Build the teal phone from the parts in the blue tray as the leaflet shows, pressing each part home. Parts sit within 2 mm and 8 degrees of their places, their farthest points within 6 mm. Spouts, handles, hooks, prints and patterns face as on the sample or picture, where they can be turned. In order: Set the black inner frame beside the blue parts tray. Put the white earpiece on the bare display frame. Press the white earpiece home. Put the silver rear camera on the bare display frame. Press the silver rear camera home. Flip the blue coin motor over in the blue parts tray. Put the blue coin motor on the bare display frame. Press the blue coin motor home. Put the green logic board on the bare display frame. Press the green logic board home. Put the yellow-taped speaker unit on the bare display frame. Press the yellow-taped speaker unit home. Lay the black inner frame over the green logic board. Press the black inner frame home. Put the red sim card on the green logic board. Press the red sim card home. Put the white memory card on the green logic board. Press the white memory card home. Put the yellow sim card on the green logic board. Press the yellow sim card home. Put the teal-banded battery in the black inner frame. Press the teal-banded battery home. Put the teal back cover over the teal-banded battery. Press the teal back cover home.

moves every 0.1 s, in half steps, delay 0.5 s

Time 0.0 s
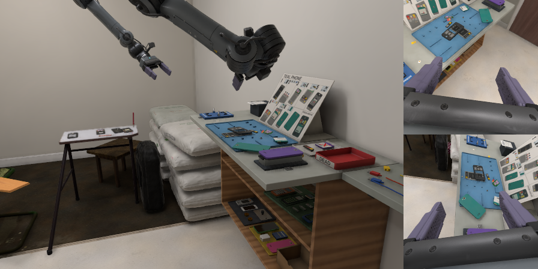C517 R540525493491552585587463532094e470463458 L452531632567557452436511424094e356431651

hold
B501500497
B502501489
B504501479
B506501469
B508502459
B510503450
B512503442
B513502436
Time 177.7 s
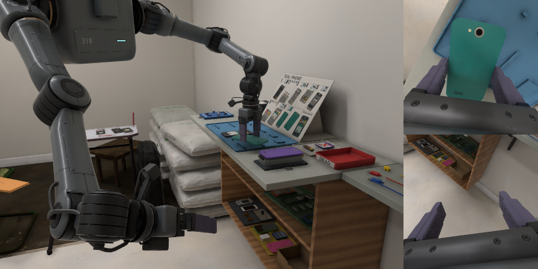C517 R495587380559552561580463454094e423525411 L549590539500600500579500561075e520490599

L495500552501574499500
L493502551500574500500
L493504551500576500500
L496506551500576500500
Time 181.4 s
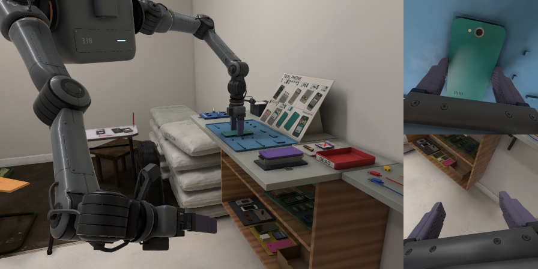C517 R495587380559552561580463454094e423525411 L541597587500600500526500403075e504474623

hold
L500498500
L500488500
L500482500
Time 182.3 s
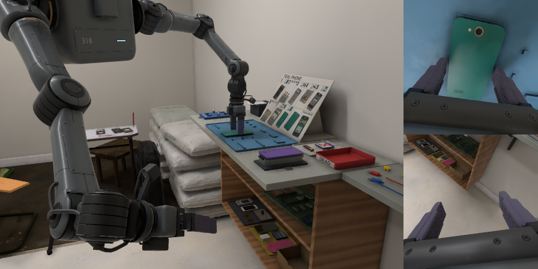C517 R495587380559552561580463454094e423525411 L541595587500600500526500403080e503473623

L500504500
L500504500
L500504500
L500506500
L500506500
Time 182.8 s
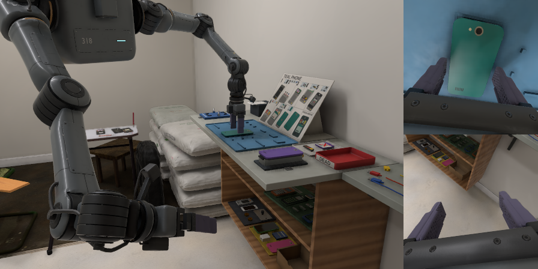C517 R495587380559552561580463454094e423525411 L541595587500600500526500403080e503473624

L499506501
L499508501
L497512500
L494518500
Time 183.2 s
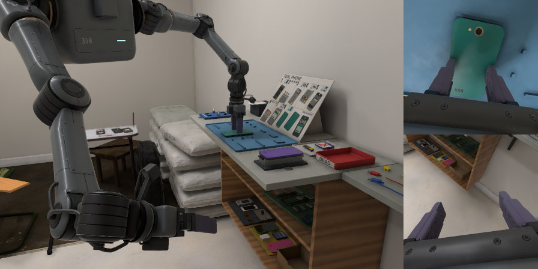C517 R495587380559552561580463454094e423525411 L541596587500600500526500403046e503473623

L493520501
L493524501
L490528501
L490530501
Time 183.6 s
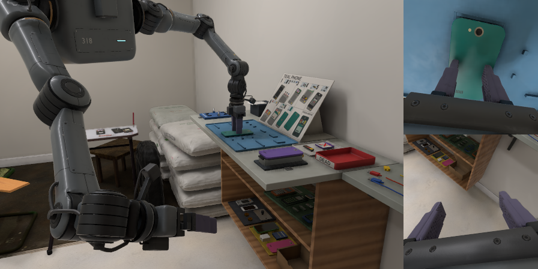C517 R495587380559552561580463454094e423525411 L541597587500600500526500403042e503474623

hold
L490528501
L493518501
L496508501
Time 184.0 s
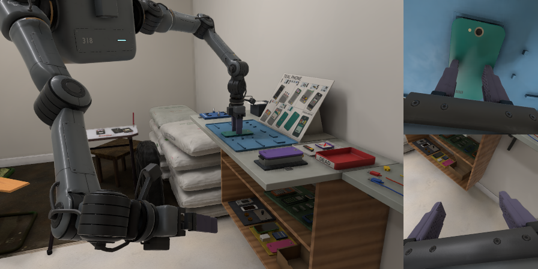C517 R495587380560552561580463454094e423525411 L541597587500600500526500403042e503474623

L499506501
hold
hold
L499492501500500500540
L496474501502500496540
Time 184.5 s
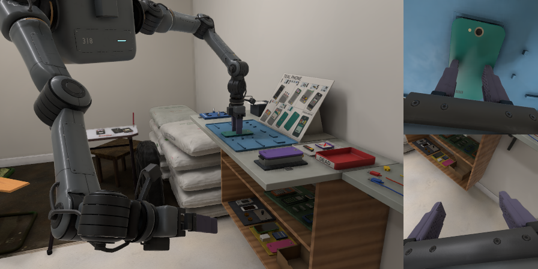C517 R495587380559552561580463454094e423525411 L541597587500600500526500403042e503474623

L494452500505500479540
L490438498511500459540e452450537
L482426495515500444540e442450538
L478420491514500437534
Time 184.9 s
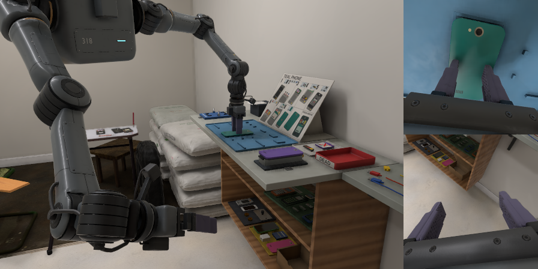C517 R495587380559552561580463454094e423525411 L541596587500600500526500403042e503473623

L478426491513500444500
L479440492511500456500
L486458497506500469500
L493480501505500485500
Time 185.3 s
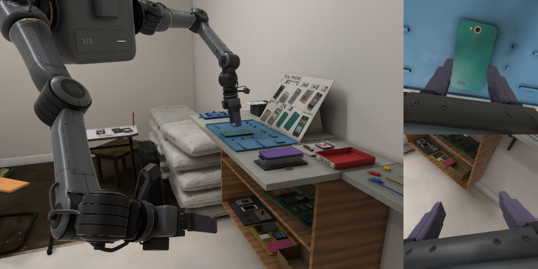C517 R495587380559552561580463454094e423525411 L539583587528596508526501403075e494464630

L499496501
hold
hold
hold
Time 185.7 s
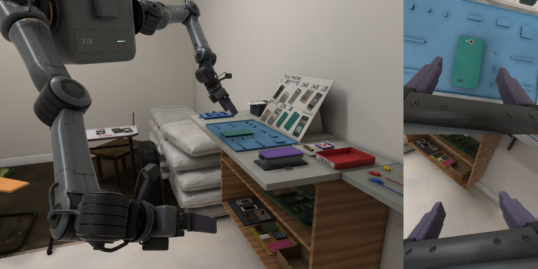C517 R495587380559552561580463454094e423525411 L535570585556581515526500403094e487457633

hold
hold
hold
hold
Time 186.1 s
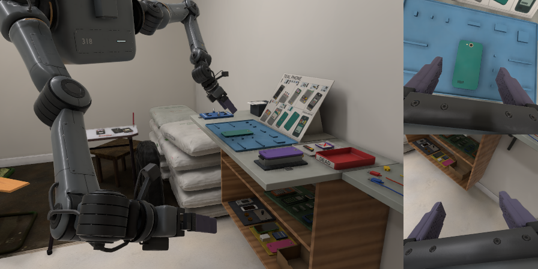C517 R495587380559552561580463454094e423525411 L534569586560579516526500403094e486456633

hold
hold
hold
hold
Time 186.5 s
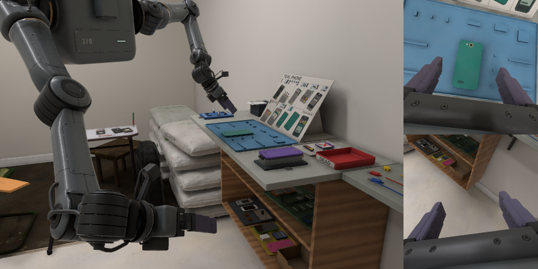C517 R495587380559552561580463454094e423525411 L534569586560579516526500403094e487456633

hold
hold
hold
hold
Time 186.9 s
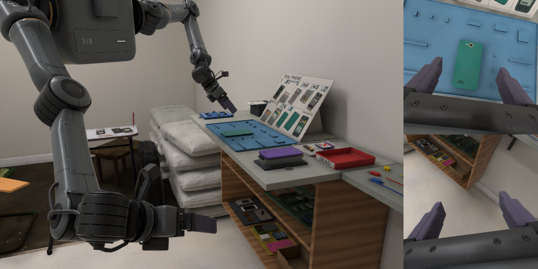C517 R495587380559552561580463454094e423525411 L534569586560579516526500403094e487456633

done
